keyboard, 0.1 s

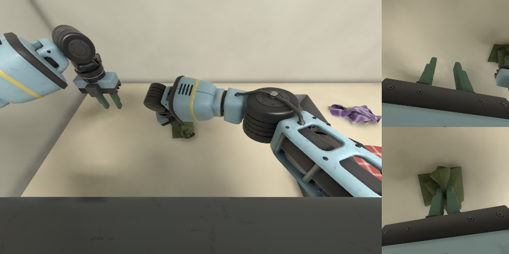R -45 493 380, 28 93 24, 91 -34 23, 8. L -287 365 367, 0 100 1, 100 0 1, 36. Base. Head 0 54. Camera 1349, 0 81 59, 100 0 0

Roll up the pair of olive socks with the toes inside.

R> a2 f2 l1 x1
